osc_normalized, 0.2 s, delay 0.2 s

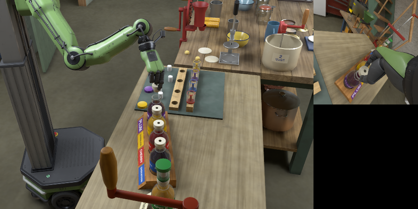R 521 -485 215, 0 0 -100, 23 -97 0, 18, tips 15 23 124, 15 68 125, 6 44 63, -10 43 56. Base. Camera 365 -1597 941, 11 80 -59, 99 -14 -1

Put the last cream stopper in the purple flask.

[0.001, 0.000, -0.007, 0.004, -0.003, -0.007, 0.94, 0.000, 0.000, 0.000, 0.000, 0.000, 0.000, 0.000, 0.000, 0.000, 0.000, 0.000, 0.000, 0.000, 0.000, 0.000]
